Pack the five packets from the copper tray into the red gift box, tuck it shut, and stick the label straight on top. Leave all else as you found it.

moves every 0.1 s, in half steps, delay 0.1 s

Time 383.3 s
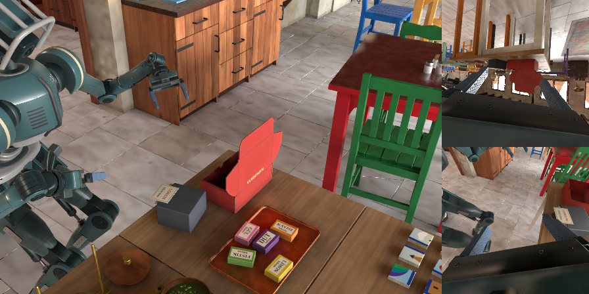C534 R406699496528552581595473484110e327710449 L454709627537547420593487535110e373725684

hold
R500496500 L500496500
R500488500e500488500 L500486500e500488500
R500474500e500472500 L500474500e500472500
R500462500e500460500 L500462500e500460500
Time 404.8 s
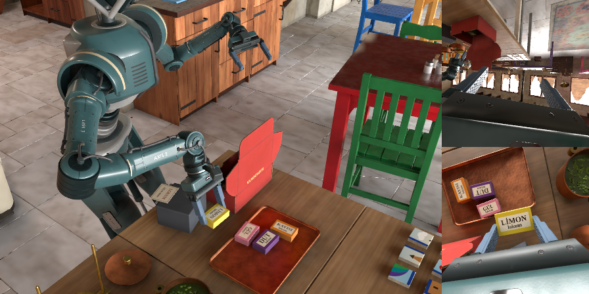C534 R495711477528593475439497421069e427652439 L533669633544547424589487543110e447685683

R485492609
R505498610500498500500
R525502611
R539506607500498497500e607552575
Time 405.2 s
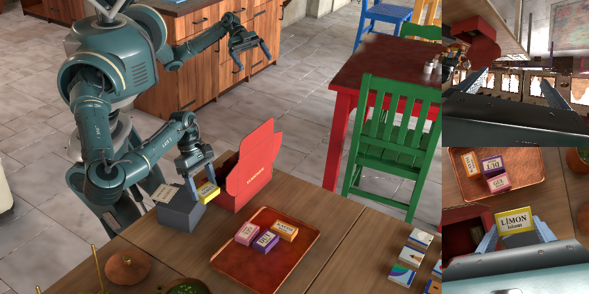C534 R492709500528593475439497421069e446665449 L533669633544547424589487543110e447685683

R551512602500498497500e603530577
R558514597500498497500e601500575
R566516593500498497500e593488576
R570518588499498494500e577496579
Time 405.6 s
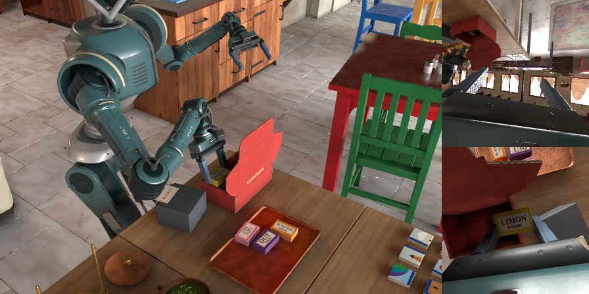C534 R501711518529592475440497420069e462668461 L533669633544548424589487543110e448685683

R570520581
R571522577501498496500
R561524561501498496500
R545522543501498496500
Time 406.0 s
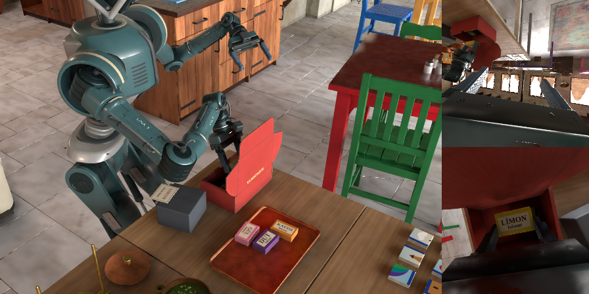C534 R517716537532591475441499419069e477669481 L533669633544547424589487543110e448685683

R525514520
hold
hold
hold
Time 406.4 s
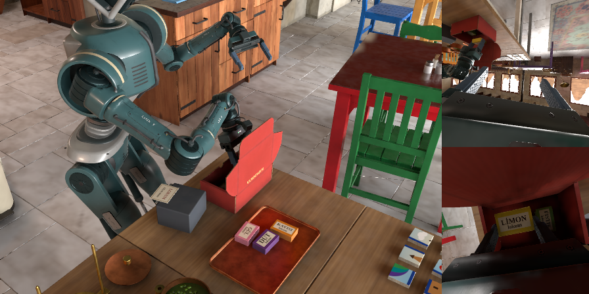C534 R522718541534591475441499419069e478669484 L533669633544547424589487543110e448685683

R500500500
R500504500
R503520497
R507540495
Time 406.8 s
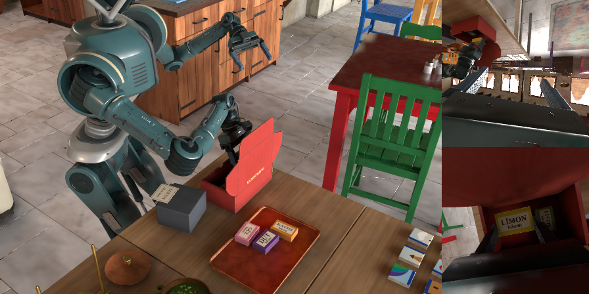C534 R522720541534591475441500419069e478670484 L533669633544547424589487543110e448685683

R508558494
R508562494
R508552494
R507536495
